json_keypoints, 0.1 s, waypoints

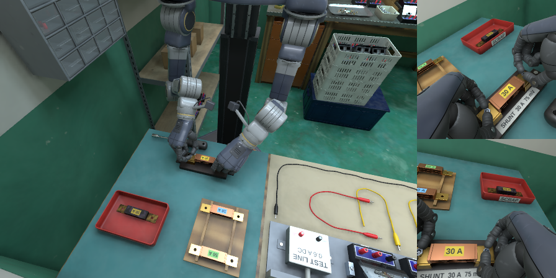R 462 -61 40, 15 34 -93, 91 -41 0, 0, tips 18 35 106, 19 56 108, 7 44 69, -9 40 61, -20 39 55. L 461 37 39, -16 -34 -93, -91 41 1, 0, tips 18 -35 106, 19 -57 108, 7 -43 68, -10 -40 60, -21 -40 54. Base. Camera 847 106 633, -62 -17 -77, -25 97 0
{"right": {"points": [443.7, -101.7, 151.1, 452.6, -57.0, 39.7, 470.9, -65.1, 39.7], "thumb": [17.6, 35.4, 105.9], "index": [18.5, 56.2, 108.0], "middle": [6.6, 43.7, 68.9], "ring": [-9.5, 40.3, 61.2], "little": [-20.4, 39.3, 54.9]}, "left": {"points": [480.6, 77.6, 150.9, 452.1, 41.4, 39.6, 470.4, 33.2, 39.4], "thumb": [18.0, -35.5, 105.7], "index": [18.5, -56.6, 107.7], "middle": [6.6, -43.3, 67.7], "ring": [-9.6, -40.3, 60.2], "little": [-20.7, -39.8, 54.5]}, "base": [0.0, 0.0, 0.000]}

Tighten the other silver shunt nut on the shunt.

{"right": {"points": [435.6, -97.6, 150.8, 453.3, -55.0, 39.6, 469.8, -66.3, 39.6], "thumb": [18.4, 42.1, 102.7], "index": [19.9, 48.0, 103.7], "middle": [6.6, 43.7, 65.9], "ring": [-10.4, 40.3, 57.6], "little": [-20.4, 39.3, 52.9]}, "left": {"points": [485.7, 74.1, 150.8, 452.1, 42.9, 39.5, 468.6, 31.5, 39.5], "thumb": [18.0, -43.2, 101.8], "index": [19.6, -48.2, 103.6], "middle": [6.6, -43.3, 63.7], "ring": [-9.6, -41.3, 57.2], "little": [-21.1, -40.7, 51.7]}, "base": [-0.4, 0.0, 0.000]}
